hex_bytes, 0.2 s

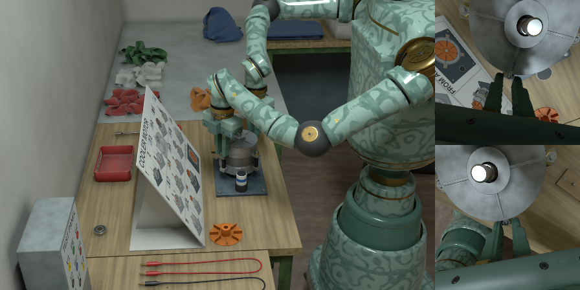R 106 828 1397, 0 100 -1, -75 1 67, 14. L 7 828 1285, -1 100 0, 75 1 -67, 14. Base. Camera 946, 0 53 85, 100 1 0

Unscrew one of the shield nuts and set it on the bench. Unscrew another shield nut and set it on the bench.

8037E18057F77E7D3DDEF8077DF7F57F37FAD35DEF800800800
